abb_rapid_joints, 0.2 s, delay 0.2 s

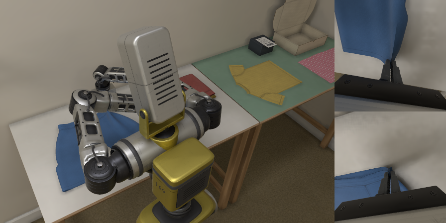R joints 84 6 -97 41 -88 81 -139, 590 -86 35, 0 0 -100, -11 -99 0, 5. L joints 98 -15 -106 98 95 -71 104, 253 -137 57, 0 -1 -100, -11 -99 1, 4. Torso joints 390. Base. Camera -497 449 1100, 56 -48 -67, -63 -78 4
T_ROB_R: MoveAbsJ [84.1,6.1,-96.8,41.1,-88.1,80.6,-138.6], vmax, fine, tool0;
T_ROB_R: g_MoveTo 5.1;
T_ROB_L: MoveAbsJ [97.7,-14.9,-105.7,97.7,95.1,-71.3,104.3], vmax, fine, tool0;
T_ROB_L: g_MoveTo 4.4;
Set_torso [389.5];
Set_base [0.0,0.0,0.0];

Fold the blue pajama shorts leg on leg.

T_ROB_R: MoveAbsJ [86.9,6.5,-96.7,45.4,-88.9,80.8,-134.5], vmax, fine, tool0;
T_ROB_R: g_MoveTo 0.0;
T_ROB_L: MoveAbsJ [102.5,-8.2,-99.7,104.5,99.4,-75.7,104.0], vmax, fine, tool0;
T_ROB_L: g_MoveTo 0.0;
Set_base [0.1,0.0,0.0];
